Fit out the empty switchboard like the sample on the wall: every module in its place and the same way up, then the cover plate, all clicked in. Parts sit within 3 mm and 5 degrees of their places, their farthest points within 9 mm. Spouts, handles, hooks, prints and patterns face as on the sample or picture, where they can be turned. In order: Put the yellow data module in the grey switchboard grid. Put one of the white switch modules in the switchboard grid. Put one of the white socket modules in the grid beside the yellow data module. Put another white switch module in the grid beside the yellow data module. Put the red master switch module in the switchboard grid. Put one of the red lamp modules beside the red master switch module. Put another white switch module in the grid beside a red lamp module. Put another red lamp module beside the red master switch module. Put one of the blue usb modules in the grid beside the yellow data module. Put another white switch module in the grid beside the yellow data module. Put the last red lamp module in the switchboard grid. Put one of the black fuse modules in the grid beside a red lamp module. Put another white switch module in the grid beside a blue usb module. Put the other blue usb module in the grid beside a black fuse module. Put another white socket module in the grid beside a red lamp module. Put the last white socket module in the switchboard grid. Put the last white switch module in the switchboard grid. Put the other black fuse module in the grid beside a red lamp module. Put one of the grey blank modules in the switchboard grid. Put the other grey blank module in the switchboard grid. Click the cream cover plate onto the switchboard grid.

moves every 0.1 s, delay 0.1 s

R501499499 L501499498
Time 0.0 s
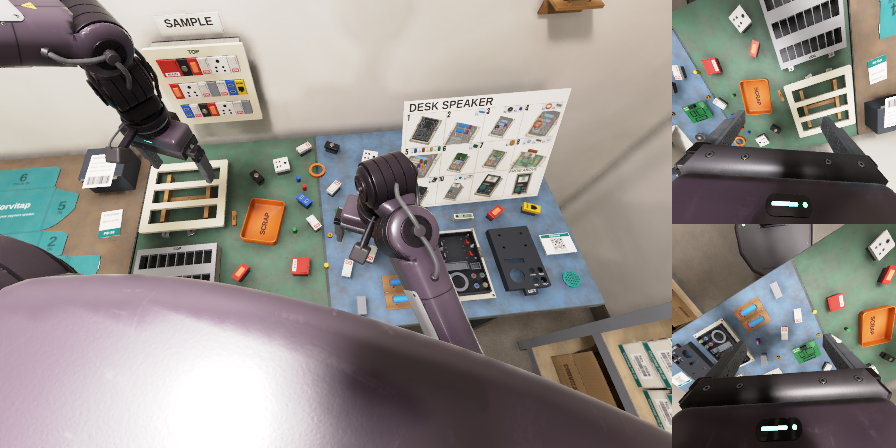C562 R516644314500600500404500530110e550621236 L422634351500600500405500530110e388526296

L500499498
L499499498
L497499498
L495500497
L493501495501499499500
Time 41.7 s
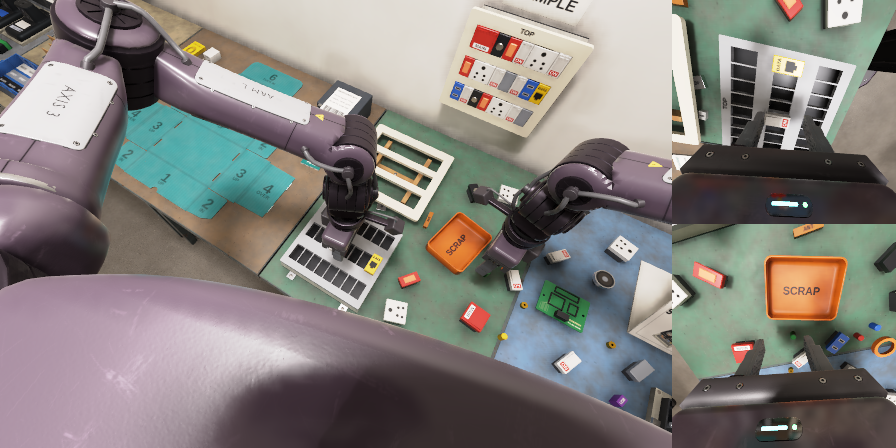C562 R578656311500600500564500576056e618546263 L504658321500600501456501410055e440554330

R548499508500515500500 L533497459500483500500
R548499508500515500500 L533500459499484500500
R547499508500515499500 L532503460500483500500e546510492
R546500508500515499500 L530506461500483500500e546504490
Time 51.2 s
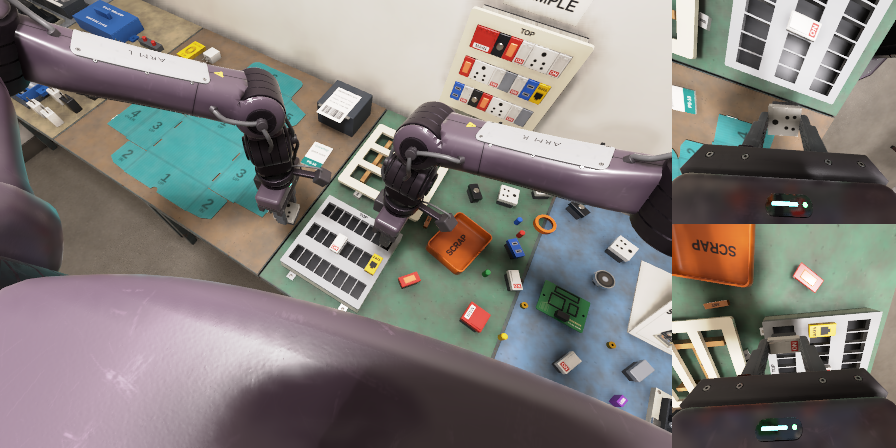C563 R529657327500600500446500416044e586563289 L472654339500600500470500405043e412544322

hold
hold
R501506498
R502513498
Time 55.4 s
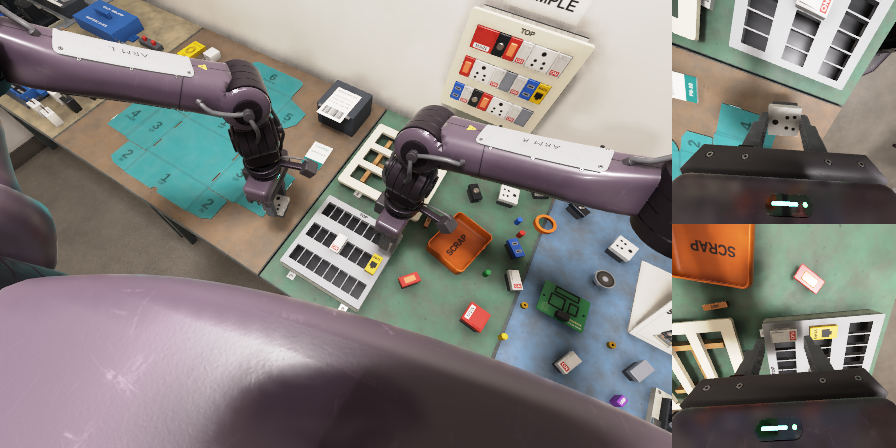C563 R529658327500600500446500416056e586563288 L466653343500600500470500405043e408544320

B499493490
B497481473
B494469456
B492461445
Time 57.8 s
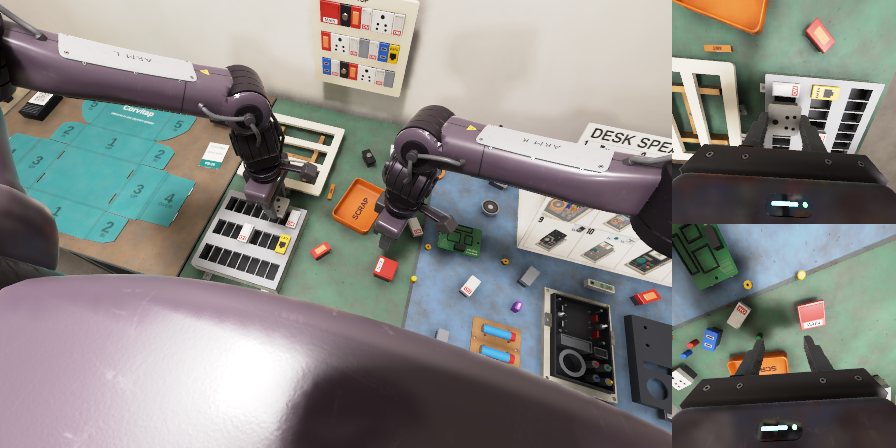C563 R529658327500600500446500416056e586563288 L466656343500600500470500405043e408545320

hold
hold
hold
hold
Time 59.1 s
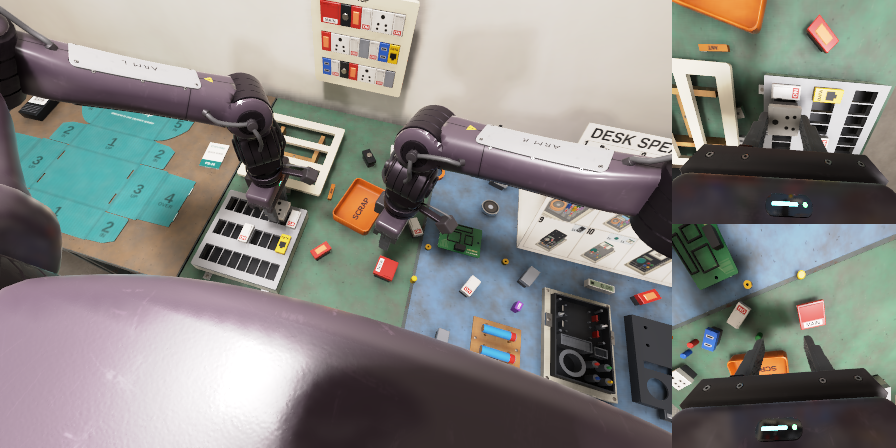C563 R529658327500600500446500416056e586563288 L466659343500600500470500405043e409548321

L500506499
L501506498
L501507498
L500509499
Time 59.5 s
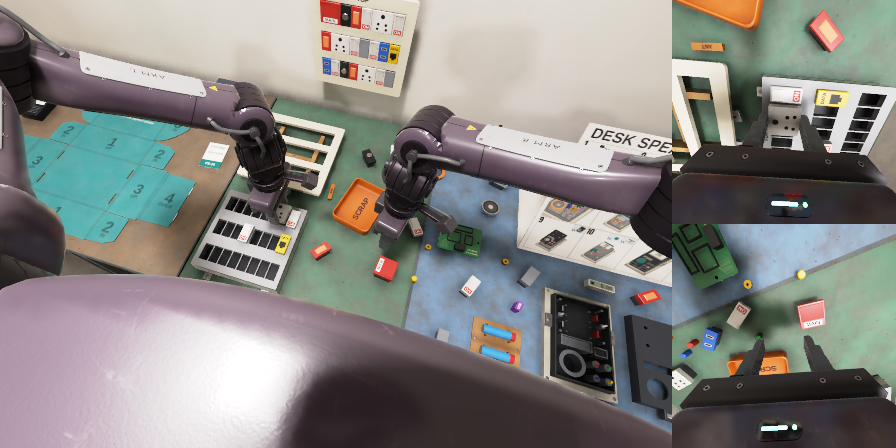C563 R529658327500600500446500416056e586563288 L466663343500600500470500405043e410550321

L500510499
L500512499
L500512499
L500512499
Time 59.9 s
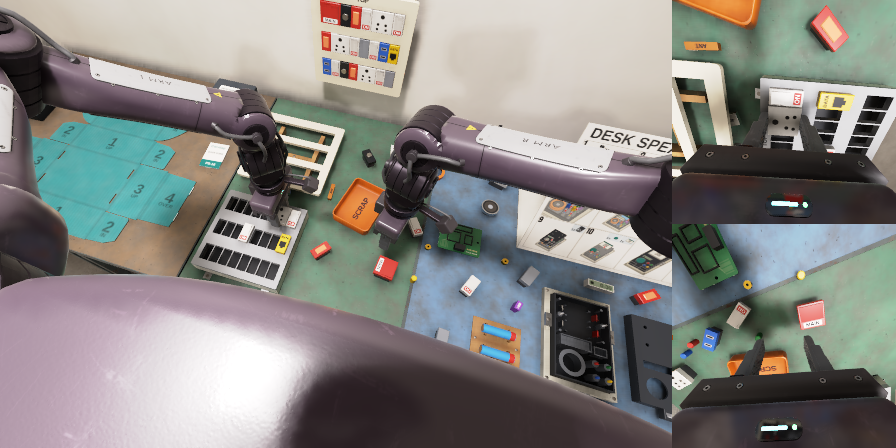C562 R529658327500600500446500416056e586563289 L466666344500600500470500405043e411551322

L500511499
L500509499
L500503499
L500497499
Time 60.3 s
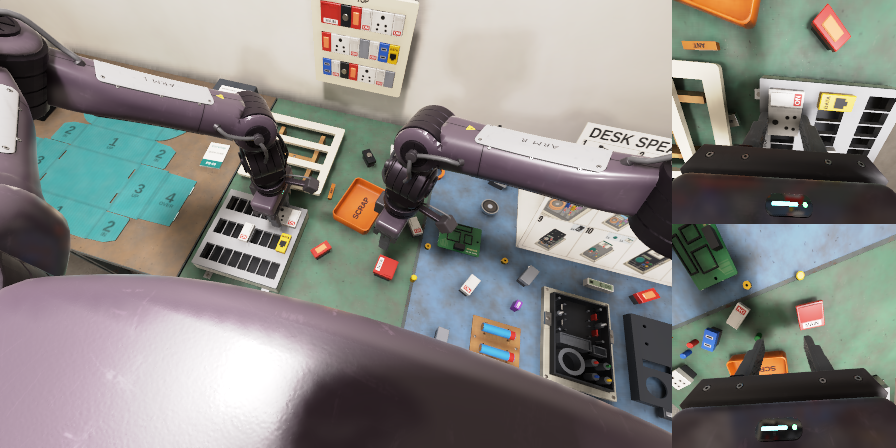C562 R529659327500600500446500416056e586564290 L466667344500600500470500405043e412552323

L500495499
hold
hold
hold
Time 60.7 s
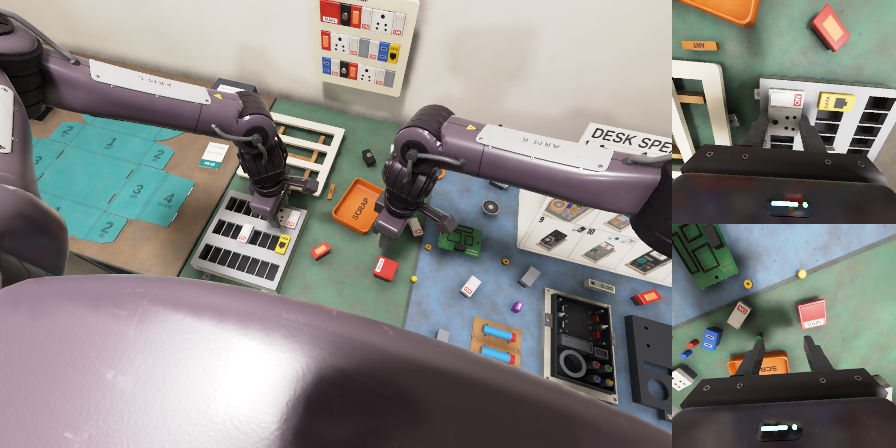C563 R529658326500600500446500416056e586563288 L466667342500600500470500405043e411551321

L501495499500499500512
hold
hold
hold
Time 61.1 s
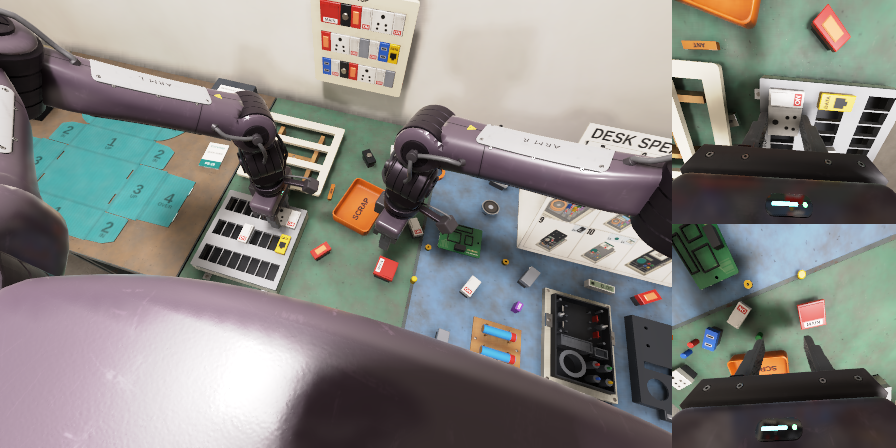C563 R529658326500600500446500416056e586563288 L466666343500600500471500404052e411551321

hold
hold
hold
hold
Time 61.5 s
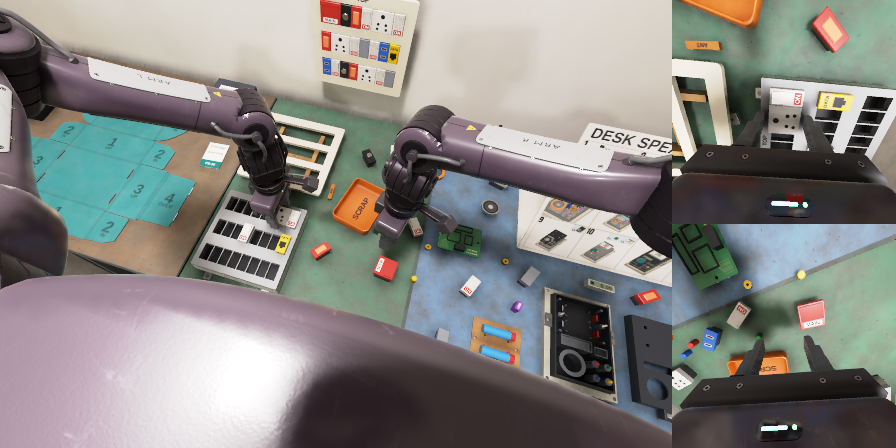C563 R529658327500600500446500416056e586563288 L466666343500600500471500404055e411551321

L500500498
hold
hold
hold
R507496498500501500500 L500492499
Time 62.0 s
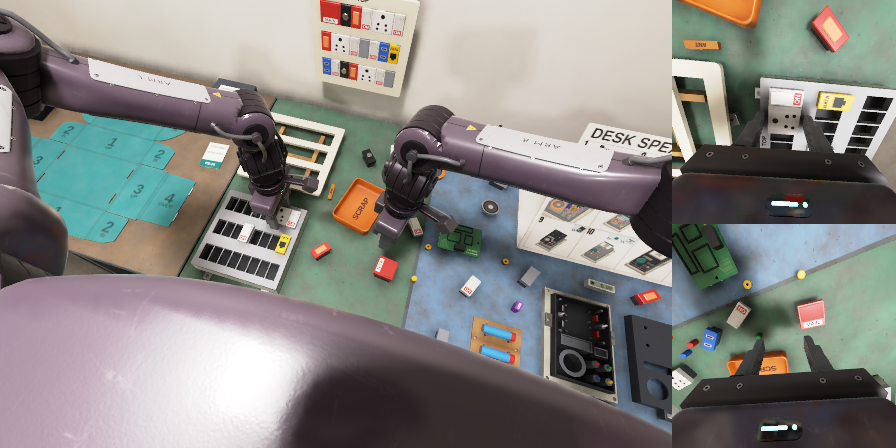C563 R529658327500600500446500416056e586563288 L466666343500600500471500404055e411551321

R516492496500503500500 L501484498500498500500
R531492492500505500500 L507480495501492500500
R544494488500507500500 L514480492501486501500
R551496487500508501500 L521484488500483501500
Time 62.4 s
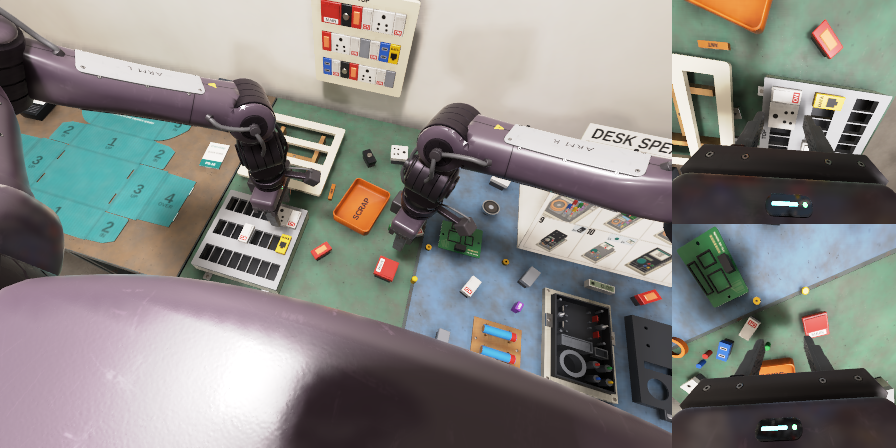C563 R539656324501600500442500419056e593562285 L468660342500600500479500402055e410549320

R554499487500508501500 L526489486500481500500
R553500488500507500500e531493472 L529494485500481500500
R552500487500507499500e528490472 L531497484500482500500
R552499487500507500500 L532498483500482500500e527506511
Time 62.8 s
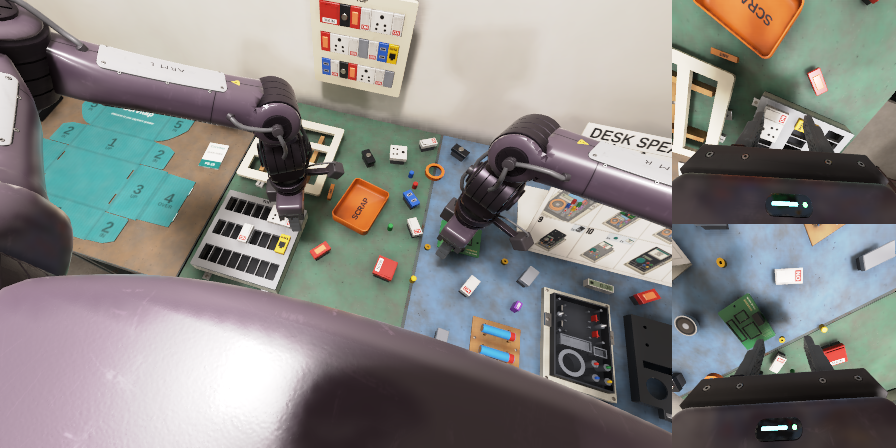C562 R562656320500600500433500426056e608560273 L479656336500600500507500400055e414550324

R552499487500507500500 L533499482500481500500e528507510
R552499487500507500500 L533499482500481500500e530508509
R552500487500508500500 L533500482500481500500e531508508
R553500487500508500500 L534499482500481500500
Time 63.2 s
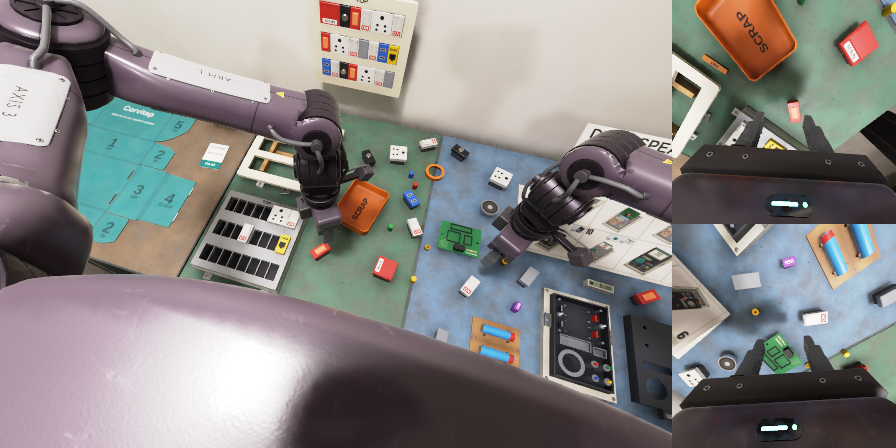C562 R585656314500600500425500434056e619556259 L494656329500600500535500406055e426553328

R552499488500507499500 L534499482500482500500
R551499488500507499500 L533500482500482499500
R551499488500507500500 L532500482500481499500
R551499488500508500500 L530501484500481500500
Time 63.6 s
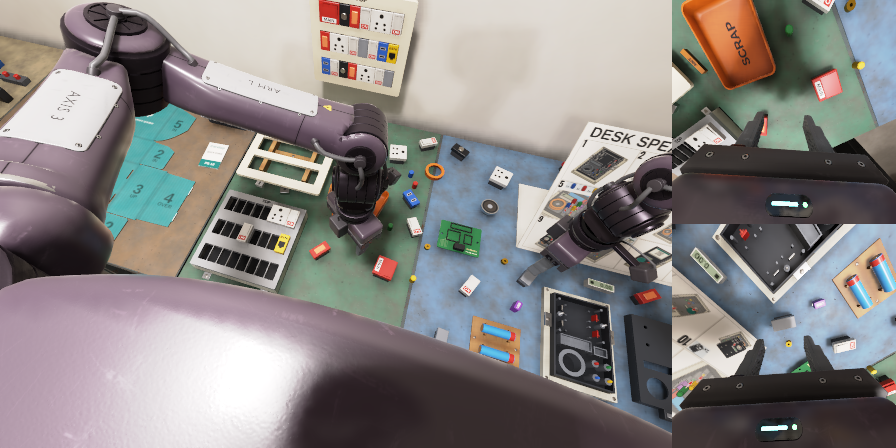C562 R608655309500600500418500443056e625554246 L509655322500600500560500420055e440557330

R551499488500508500500 L528503485500481500500
R551499488500507500500e502496492 L526507485500481500500e532501498
R551499488500507499500 L522510487501482500500e530499497
R551499488500507499500 L518513491501483499500
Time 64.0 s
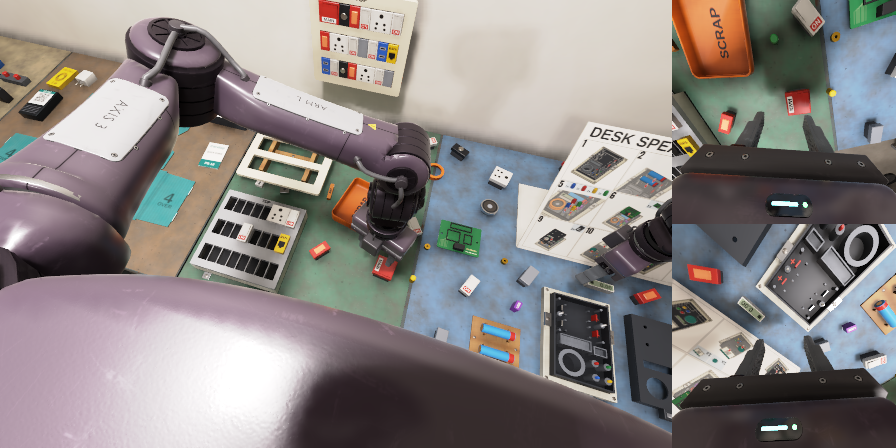C562 R631655304499600500412499453056e627553238 L521658315499600500580500440055e454560330

R551500487500507499500 L511516493500485499500
R550501488500508499500 L505514496500489500500
R549503489500508500500 L501510498500493500500
R543511490500508500500
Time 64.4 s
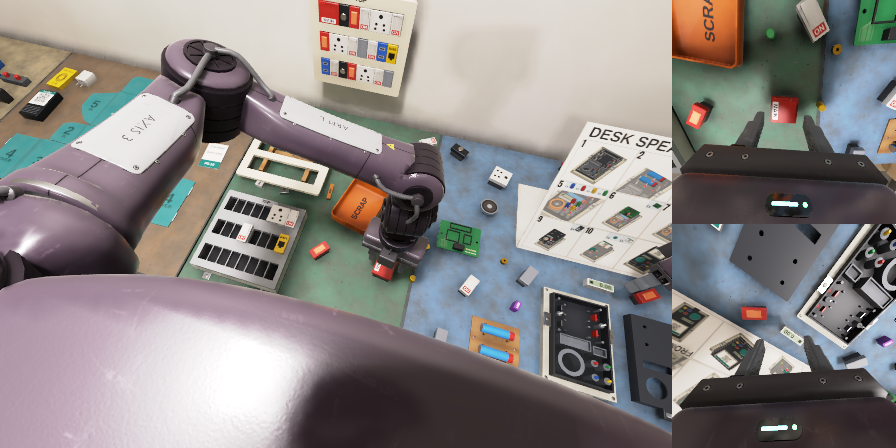C562 R654656299500600500407500464056e627554238 L526664313499600500591500458055e460565328

R534518491500508499500
R519518494500506499500
R506514497500503499500
R500507499
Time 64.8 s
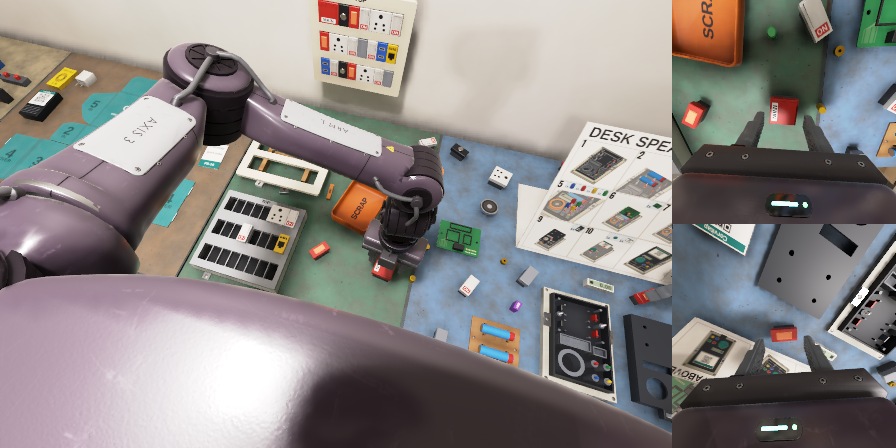C562 R667663296499600500404499472056e624559245 L526665313500600500591500459055e460566327

hold
hold
L499500500
hold
R497498499
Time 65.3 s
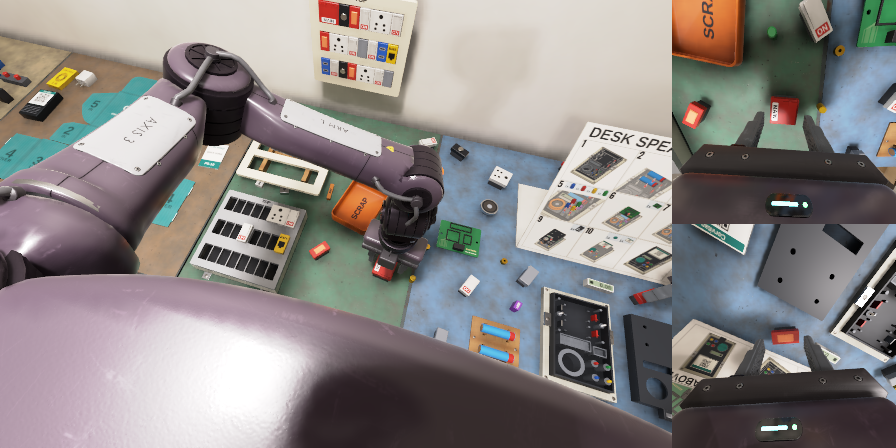C562 R668665297500600500404500473056e623560247 L526665313500600500591500459055e460566327

R496498499
hold
hold
hold
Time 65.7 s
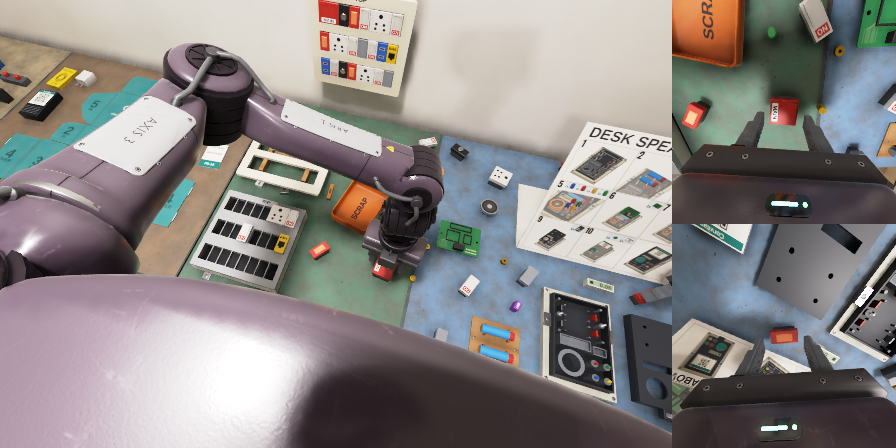C562 R667665297500600500404500473056e623560246 L526665313500600500591500459055e460566327

R498506498 L499507499
R498514498 L499515500
R498516499 L499517500
R498513500 L499514500
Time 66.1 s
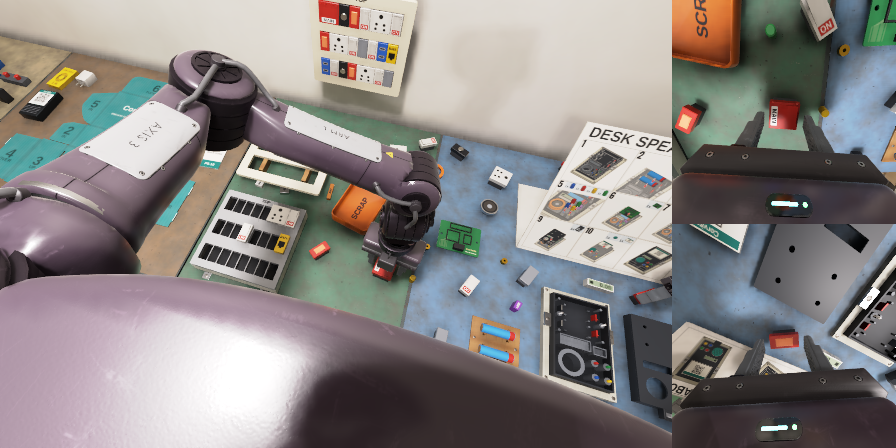C562 R667669296500600500404500473056e623562248 L526669313500600500591500459055e461567327

R498507498 L498508499
R498501498
hold
hold
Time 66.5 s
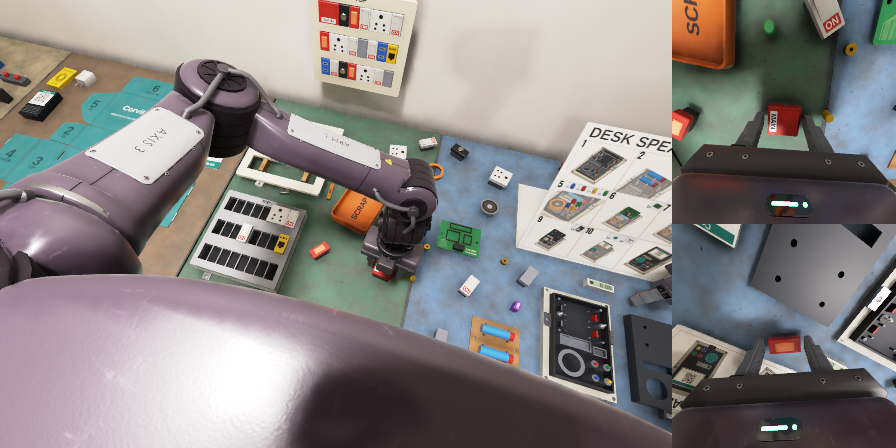C562 R667673296500600500404500473056e621565249 L526673313500600500591500459055e461569326

L499499500
hold
L498499500
L498499501
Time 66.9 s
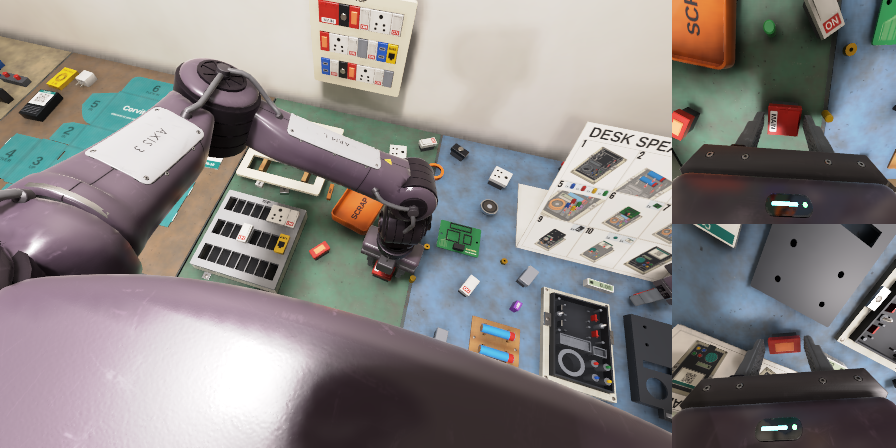C562 R667673296500600500404500473056e621565249 L526672313500600500591500459055e461569326

L498499501
hold
hold
R498498498500501500460 L499499499500501500460
R498498498500501500460 L499499499500501500460
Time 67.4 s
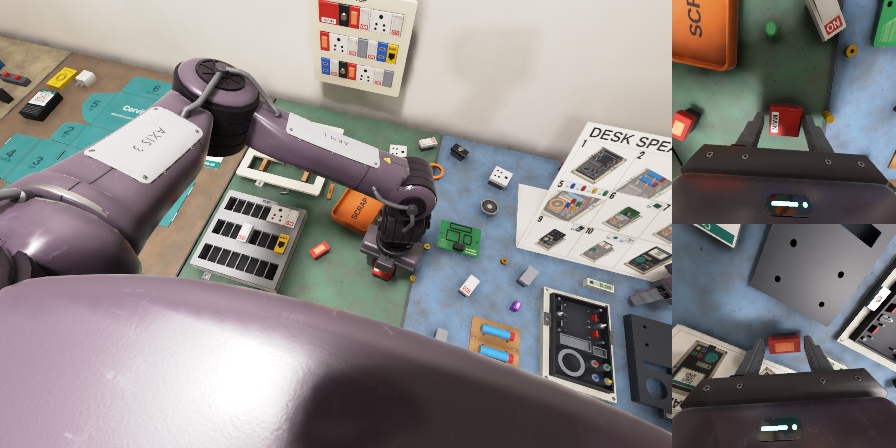C562 R667672296500600500404500473056e621565249 L526672314500600500591500459055e461569326

R498499499500500500460 L498500499500500500460
L498500499
L499499499500500500460
R498498498501500500490 L499499499500500499490
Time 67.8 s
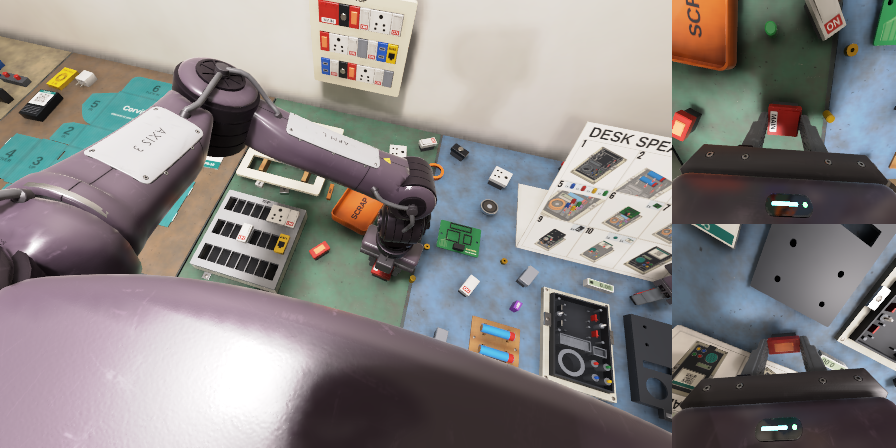C562 R667673296500600500404500474044e621565250 L526672313500600500591500458044e461569326

R498498498501500500490 L499499499500500499490
R498498498500500500490 L498499499500500500490
hold
L499500500
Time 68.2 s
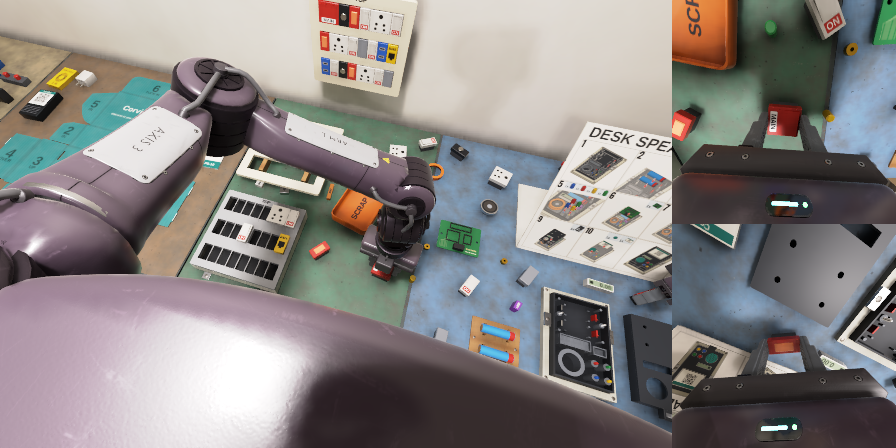C562 R667673296500600500404500474044e621565249 L526672313500600500591500458043e461569326

hold
L499499499
hold
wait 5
R497492499 L498492499
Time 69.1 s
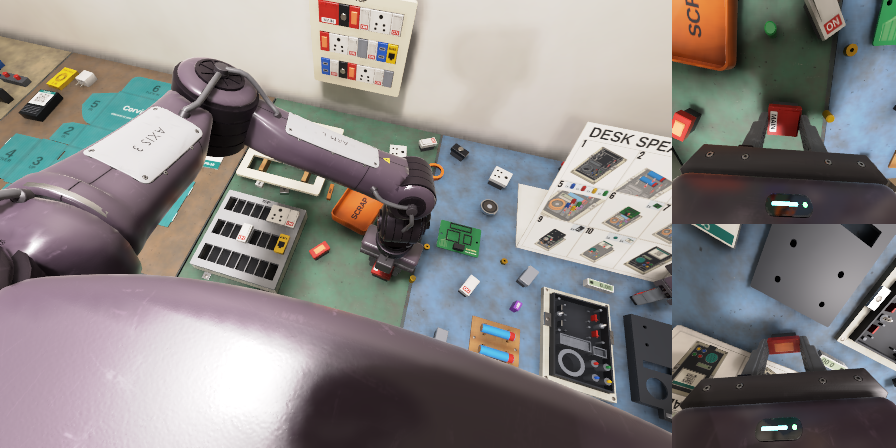C562 R667673296500600500404500474044e621565249 L526672313500600500591500458043e461569326

R497485499500499500500 L498483499500498500500
R498475498500495499500 L496473500500492500500
R498467498500490500500 L493466501500486500500
R498466498500488500500e505480495 L488467504500482500500e490477507
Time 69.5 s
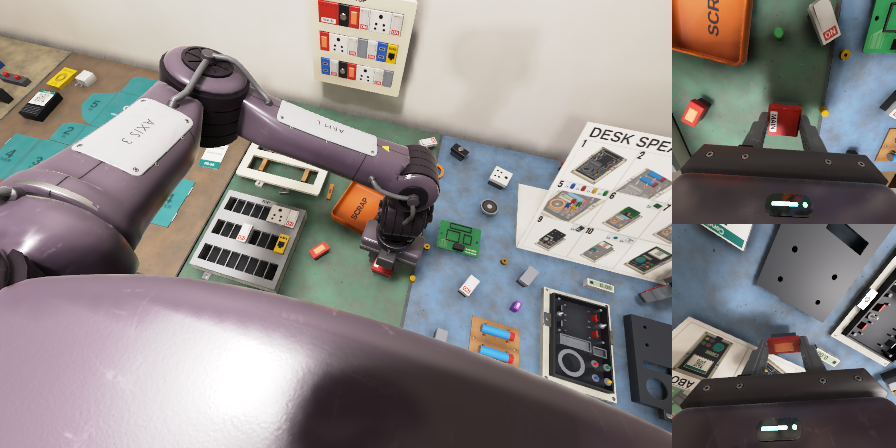C562 R667665296500600500405500468044e623561246 L525664314500600500594500466043e459566327

R498471499500489500500 L482472506500482500500e487474507
R498479499500492500500 L477478509500482500500e479479506
R498487498500495500500 L472484512500482500500e475483504
R498493499 L466490514500482500500e470486502
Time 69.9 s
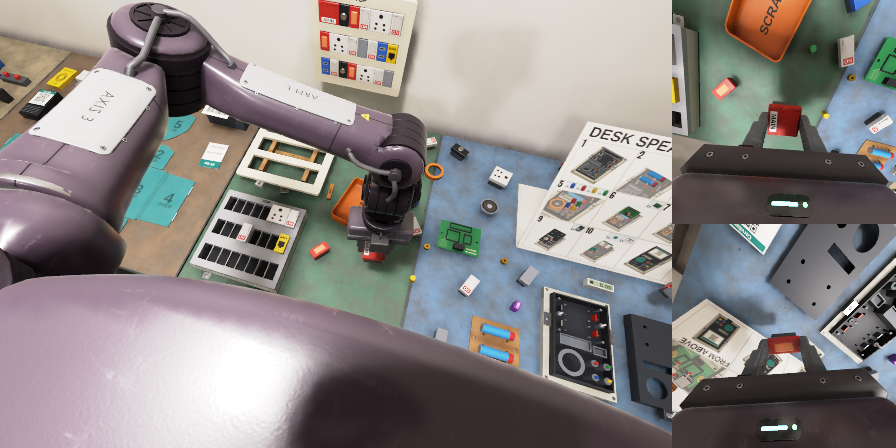C562 R667654296500600500411500455044e626554242 L517652317500600500600500493043e451557330

R498497499500499500500 L462494516500482500500
L459498516500482500500
L458499517500482500500
L457500517500482500500
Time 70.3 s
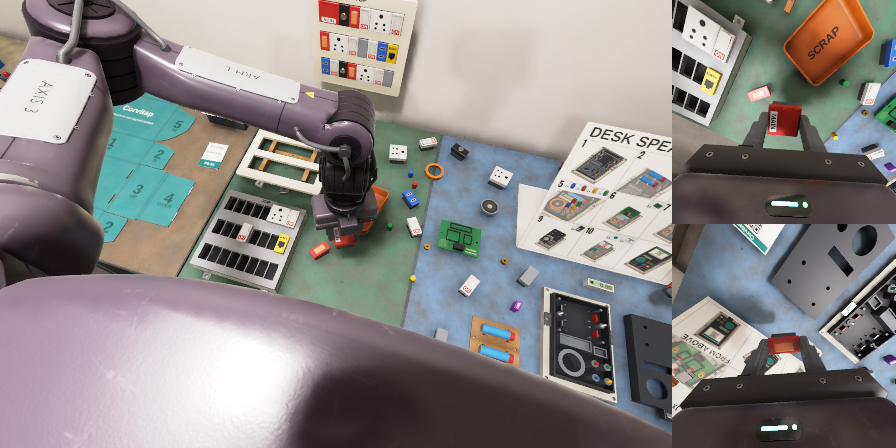C562 R667653296500600500412500453044e626553241 L503650323500600500598499518043e434553330

L457499518500482500500
L457499518500482501500
L458500518500482501500e468494487
L458500518500482500500
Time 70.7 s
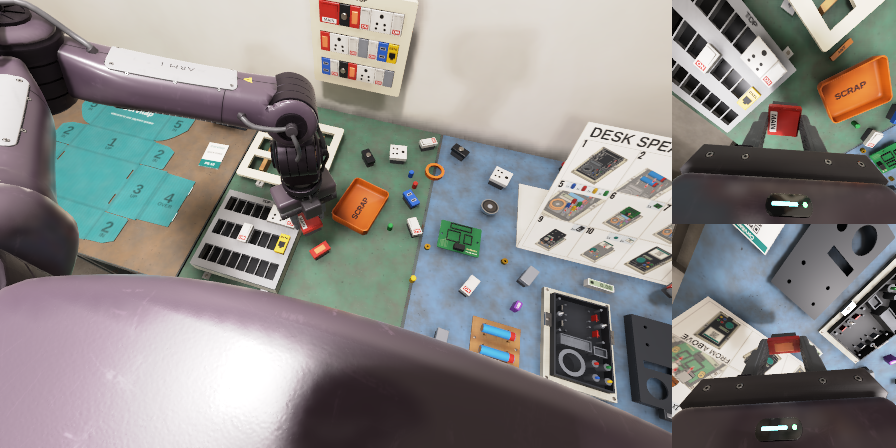C562 R667653296500600500411500453044e626553241 L482650332500600500588500547043e416552325

L457500518500482500500
L456500517500482500500
R499498499 L457499517500482500500
L458500517500482500500
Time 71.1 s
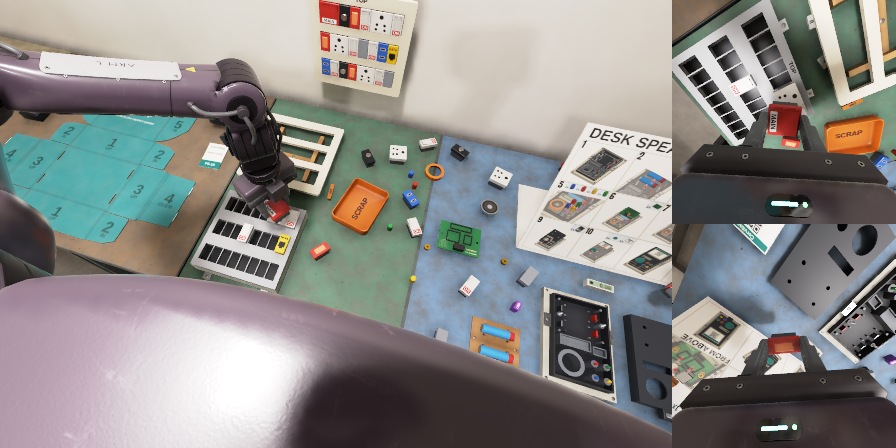C562 R667654296500600500412500453044e626553241 L463651341500600500571500570043e402551317

L458501517500481500500
L460503517500482500500
L464505515500482500500
L470508512501483500500
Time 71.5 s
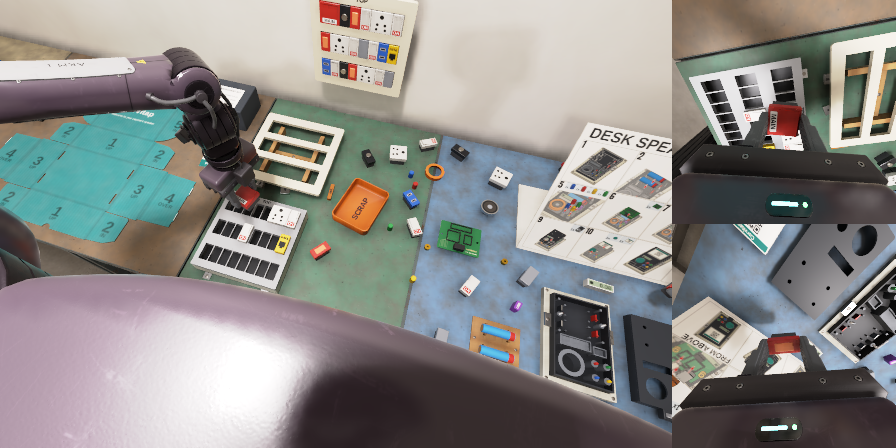C562 R668653296500600500411500453044e626553242 L446652348500600500549500587043e393551309

L477511509501486501500
L486512505500490501500
L495510502500494500500
L499505500500497500500
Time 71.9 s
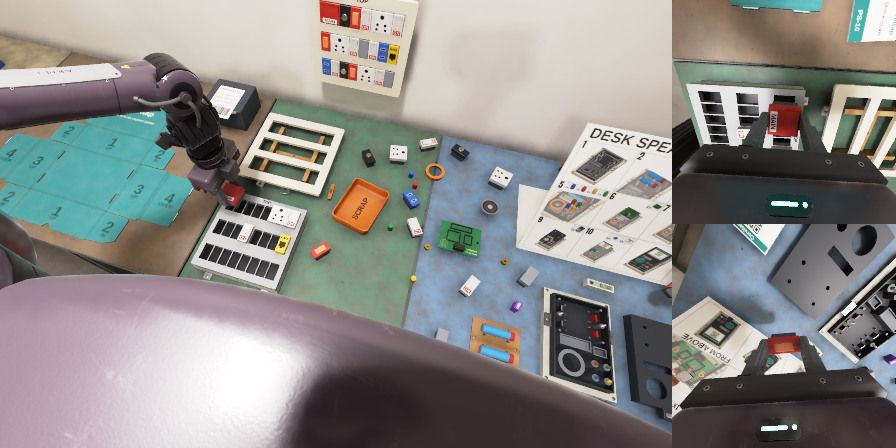C562 R668653296500600500411500453044e627553242 L438657352500600500531500595043e391552306

hold
L499499499
hold
L499500499
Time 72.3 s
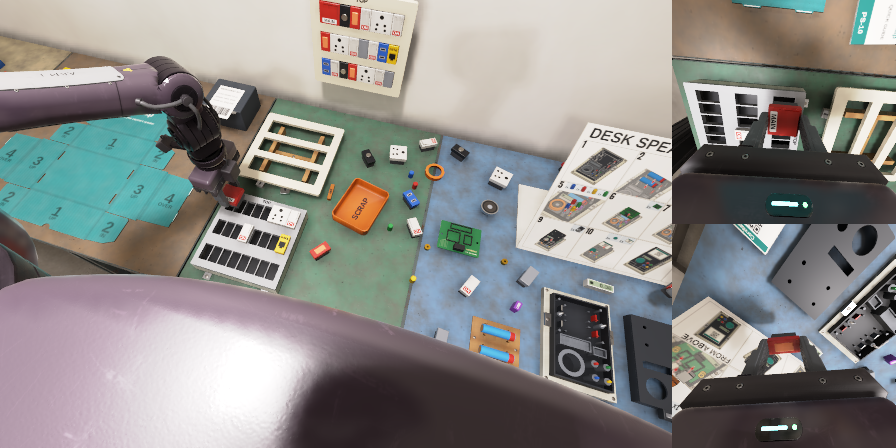C562 R668654296500600500412500453044e626553242 L437658352500600500530500595043e391553306

L500506498
L500511498
L499511499
L499508499
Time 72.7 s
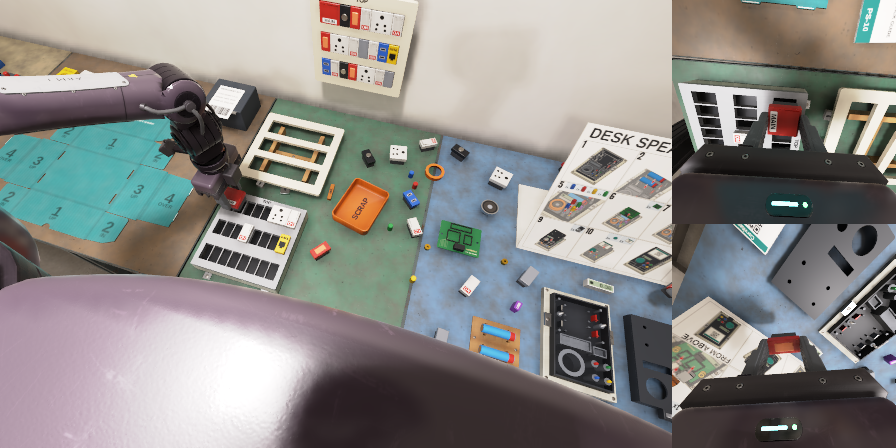C562 R668653296500600500411500453044e626553242 L438661352500600500530500595043e392554307

L500506499
L499507499
L499508499
L500509499
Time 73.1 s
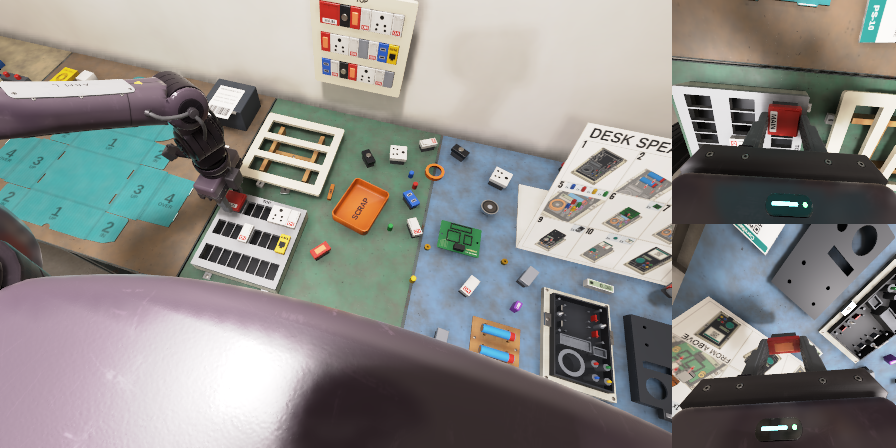C562 R668653296500600500411500453044e626553242 L437664352500600500530500595043e392555308

L500512499
L500514498500500499500
L500513498
L500516498
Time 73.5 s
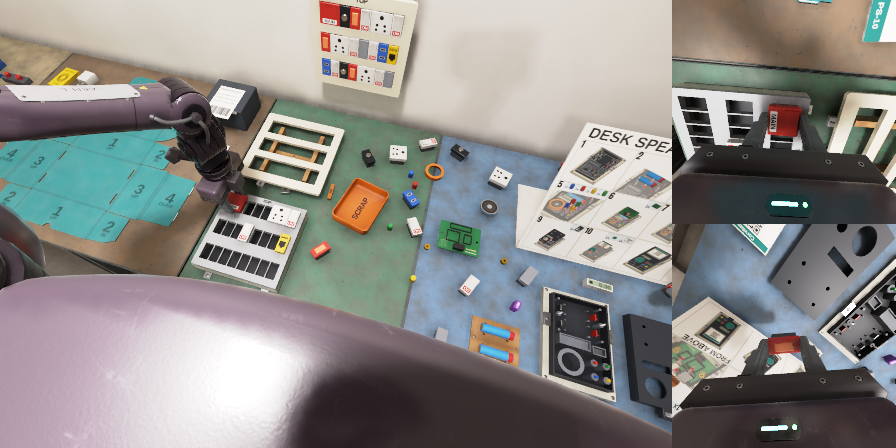C562 R668654297500600501411500453044e626553243 L437666353500600501530499595043e393556309

hold
L500511498
L500504498
L500498498
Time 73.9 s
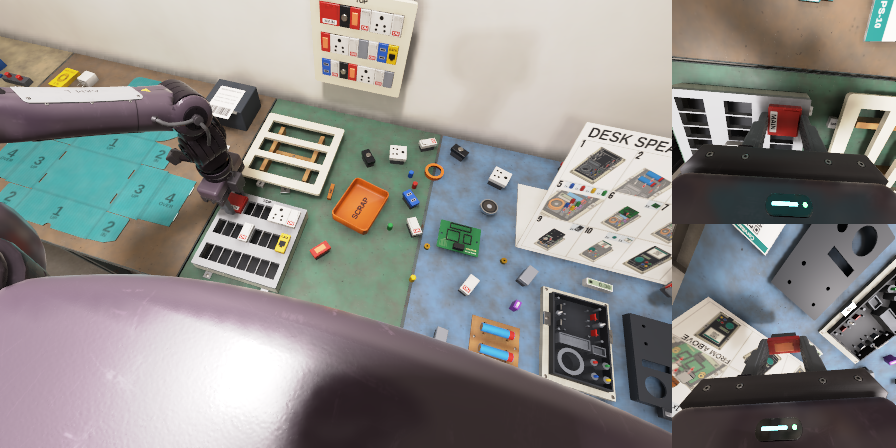C562 R668654297500600500411500453044e626553243 L437667353500600501530499596043e394557310

L500496498
hold
hold
hold
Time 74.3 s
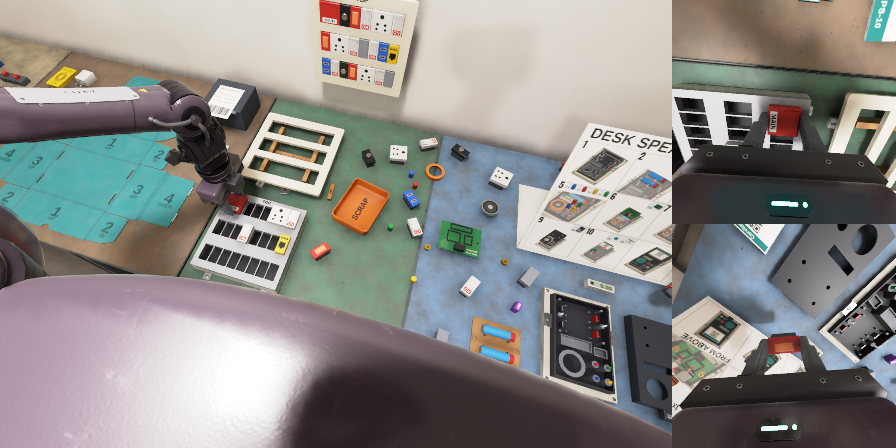C563 R668653296500600500412500453044e627553241 L438667351500600501530500596043e393556307

L500496498499500499512
hold
hold
hold
hold
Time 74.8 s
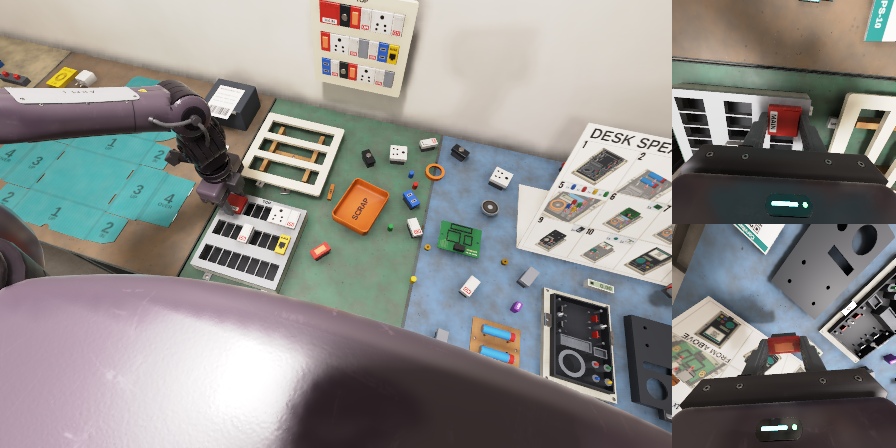C563 R668653296500600500411500453044e627553241 L438667351500600501530500596044e393556307

hold
L500500499500500500500
L500501500
hold
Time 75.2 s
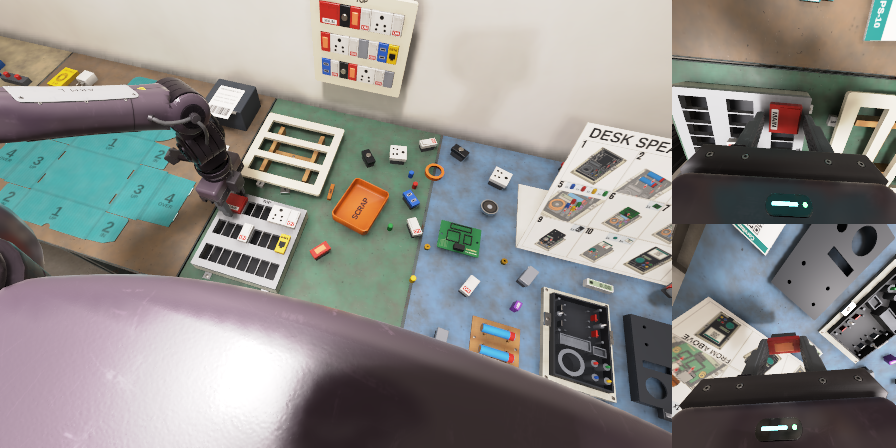C562 R668653296500600500411500453044e626553242 L438666352500600500530500596055e393556308

hold
hold
hold
hold
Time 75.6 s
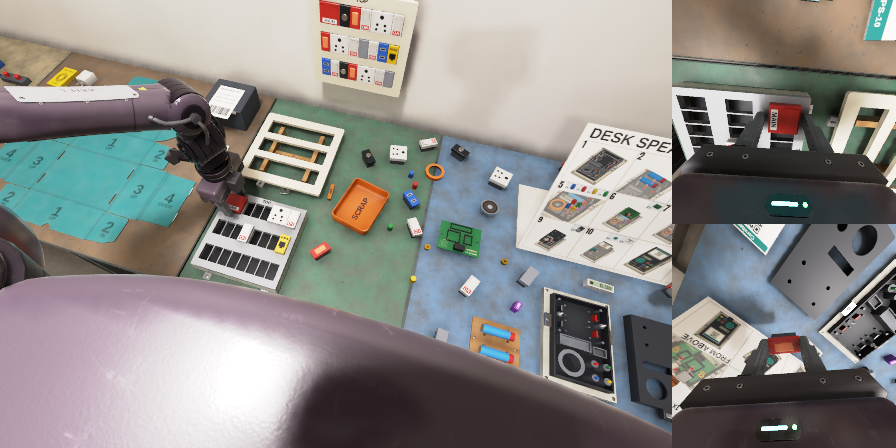C562 R668654296500600500411500453044e626553242 L438666352500600500530500596055e393556308

R492495502 L499491499
R483492505 L499483499
R468492508 L499481499
R455494511 L499485499
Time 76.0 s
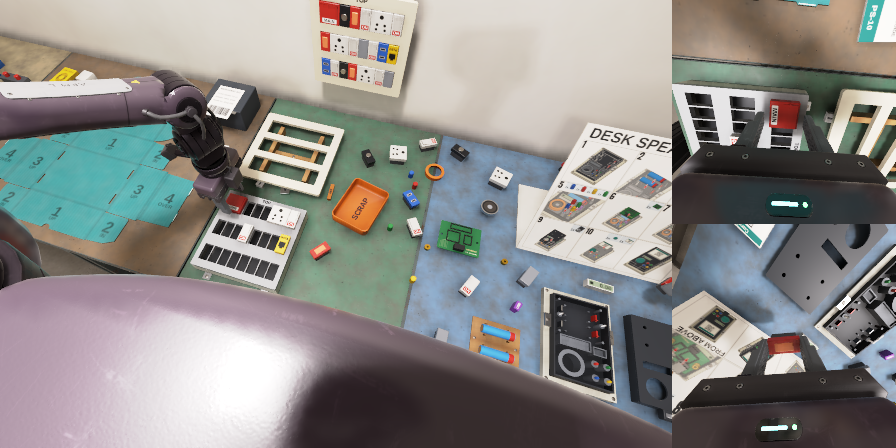C562 R663652298500600500411500454044e627552240 L438662352500600500530500596055e392555307

R448496515 L499491499
R446498516 L499497499
R446499516e498499509
R447499516e497499515 Le503497504
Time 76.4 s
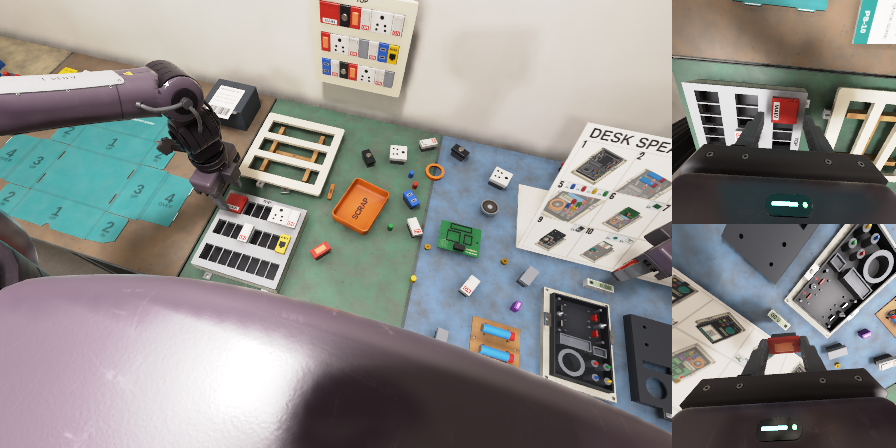C562 R640651305500600500411500454044e628552237 L438659352500600500530500596055e391554306

R447499516
R447500515
R447500515
R448499515
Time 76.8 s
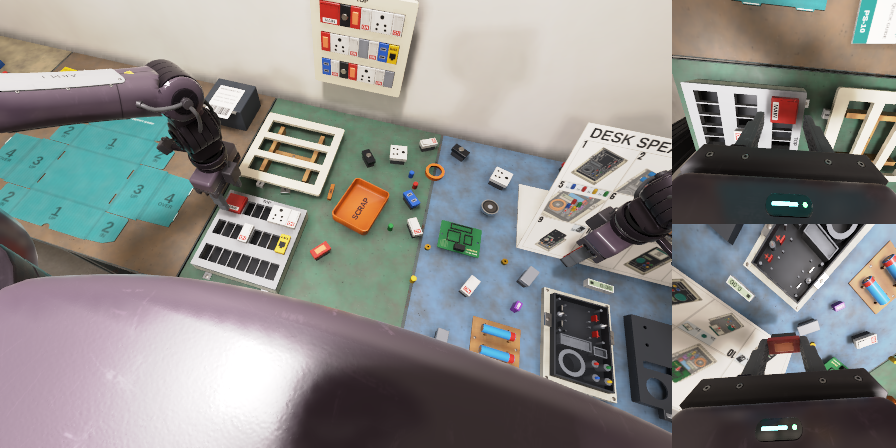C562 R617650312500600500411500454044e626552243 L438658352500600500530500596055e391553306

R448499516e489503529
R447499516e486503532
R447499515e484504532
R448499515e481506533
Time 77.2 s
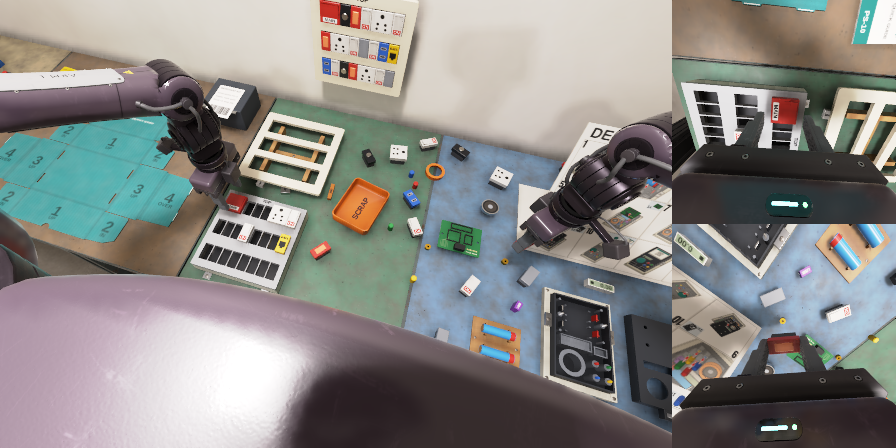C562 R594650319500600500411500454044e622554254 L438659352500600500530500596055e391553306

R448500515e478507534
R448499515e474505536 L500499499
R448499515
R448499516e467501536
